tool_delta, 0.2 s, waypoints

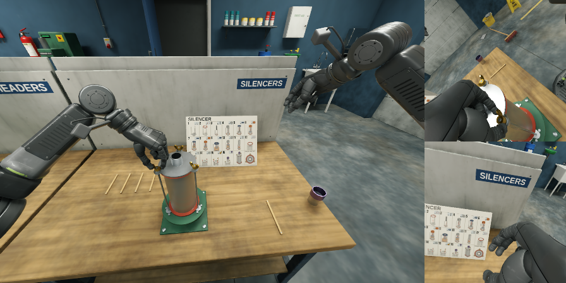R 262 179 473, -41 91 11, 26 -1 97, 31, tips 14 24 124, 24 70 126, 6 70 125, -10 41 65, -21 39 60. L -172 318 334, 0 100 -1, -100 0 4, 8, tips 17 -31 124, 15 -64 125, 6 -43 75, -10 -40 66, -21 -39 59. Base. Head -5 31. Camera 629, 0 56 83, 100 0 0

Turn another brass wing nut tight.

R500500500500500500499t500501499m500500500r500500499l500500500 L500500500500500526492t499490496i503513496m500500498r500500498l500500498 B500500500 E500500
